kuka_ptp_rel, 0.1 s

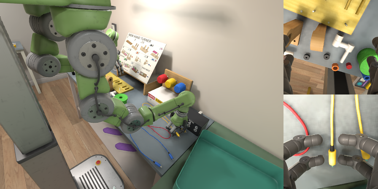R joints 15 -3 36 66 136 125 138, 489 -308 6, 0 0 -100, 96 -28 0, 21, tips 18 -19 130, 18 18 130, -18 18 130, -18 -18 130. L joints 16 -26 89 54 109 161 -158, 447 303 187, 0 0 -100, 34 -94 0, 126, tips 18 74 147, 18 -74 147, -18 -74 147, -18 74 147. Torso joints 741. Base. Camera -60 -540 635, 59 58 -56, 74 -67 7

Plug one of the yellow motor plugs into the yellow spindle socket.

R: PTP_REL {A1 0.03, A2 0.02, A3 -0.53, A4 0.00, A5 0.48, A6 -0.81, A7 0.45}
R: GRIP(21.3)
